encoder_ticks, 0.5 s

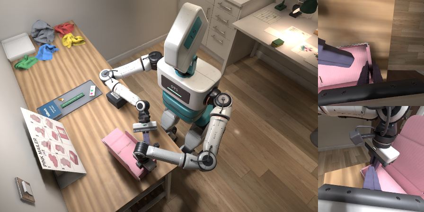R joints 82 31 -95 126 -149 52 63, 447 79 113, 52 63 -57, 77 -63 0, 0. L joints 76 25 -78 87 -105 98 -120, 503 123 26, 1 6 -100, -1 100 6, 11. Torso joints 299. Base. Camera 702 454 1157, -41 -43 -81, -70 72 -3
2976,2404,969,3486,357,2645,2766,0,2916,2335,1166,3034,854,3167,679,11,299,0,0,2048

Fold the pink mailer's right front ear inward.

3215,2701,774,3550,894,2352,2162,52,2915,2329,1165,3024,851,3176,681,7,298,0,0,2048
